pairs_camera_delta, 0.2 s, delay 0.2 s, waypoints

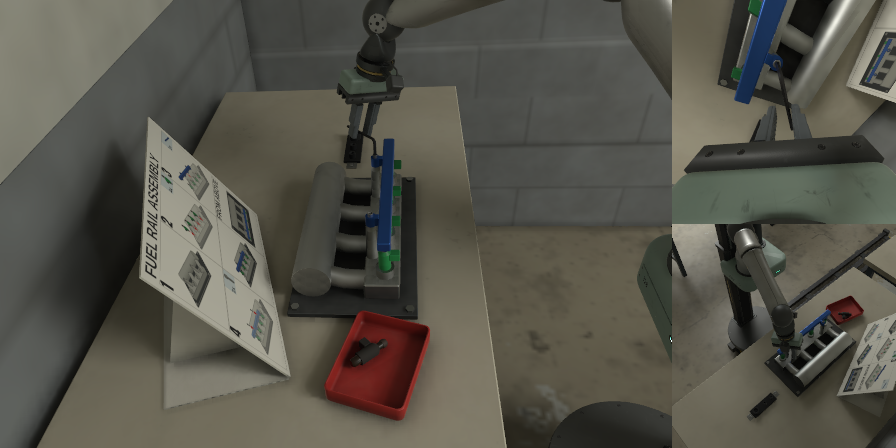R 48 -184 1117, -16 76 63, -89 16 -42, 21. Camera 729, -8 -77 -63

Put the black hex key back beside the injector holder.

position x=+2 y=+8 z=-20 rotation rx=-5.9 ry=+4.5 rz=-15.9
